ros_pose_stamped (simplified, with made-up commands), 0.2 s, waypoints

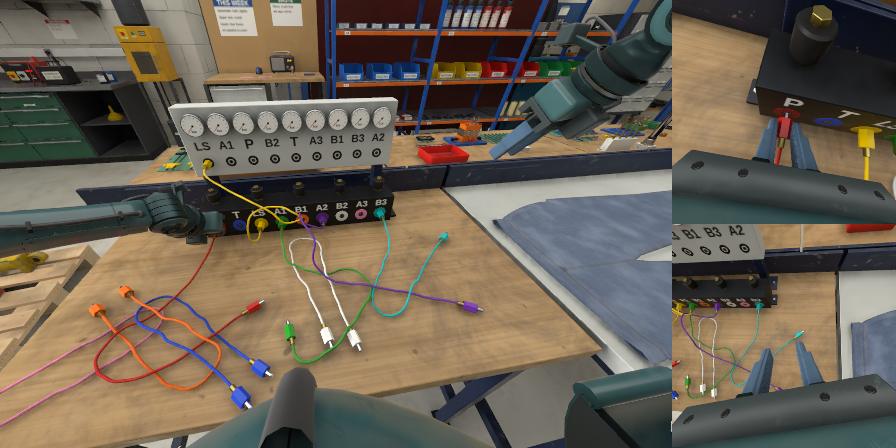R 458 -372 301, 51 13 -85, 25 -97 1, 32. L 624 250 43, 64 -1 -77, 0 -100 1, 18. Base. Camera 113 -13 450, 77 -11 -63, -15 -99 0
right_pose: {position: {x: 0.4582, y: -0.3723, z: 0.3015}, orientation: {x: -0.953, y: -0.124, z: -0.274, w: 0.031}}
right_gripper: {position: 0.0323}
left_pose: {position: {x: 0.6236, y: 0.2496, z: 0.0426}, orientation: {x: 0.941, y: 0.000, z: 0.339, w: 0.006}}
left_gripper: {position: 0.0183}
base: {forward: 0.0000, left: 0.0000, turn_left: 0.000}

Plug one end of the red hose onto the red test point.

right_pose: {position: {x: 0.4592, y: -0.3722, z: 0.3009}, orientation: {x: -0.953, y: -0.124, z: -0.273, w: 0.031}}
left_pose: {position: {x: 0.6386, y: 0.2500, z: 0.0410}, orientation: {x: 0.938, y: 0.000, z: 0.348, w: 0.008}}
left_gripper: {position: 0.0000}
base: {forward: -0.0002, left: 0.0000, turn_left: 0.000}
